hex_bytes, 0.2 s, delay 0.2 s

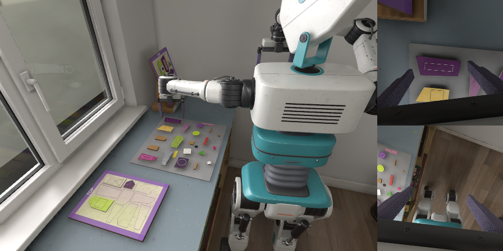R 385 438 999, 0 100 0, 99 0 -14, 128. L -133 777 1176, 0 100 0, 100 0 -9, 128. Base. Camera 1590, -2 59 81, 100 4 0

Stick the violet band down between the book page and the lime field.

8008008008008008000008007FF88F80080080000E800800800
